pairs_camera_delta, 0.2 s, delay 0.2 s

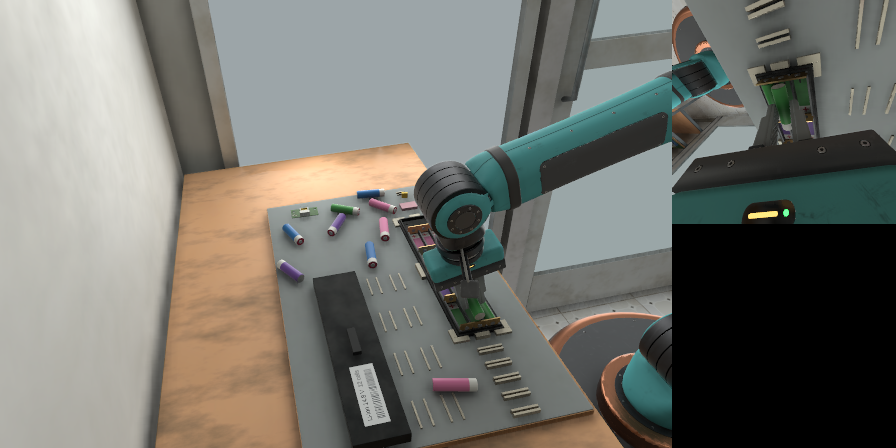R 223 121 826, 30 69 66, -93 35 6, 18. Camera 648, -6 -81 -58

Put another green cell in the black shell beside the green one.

position x=+1 y=+11 z=+9 rotation rx=-3.8 ry=+0.8 rz=-0.7 grip=-3
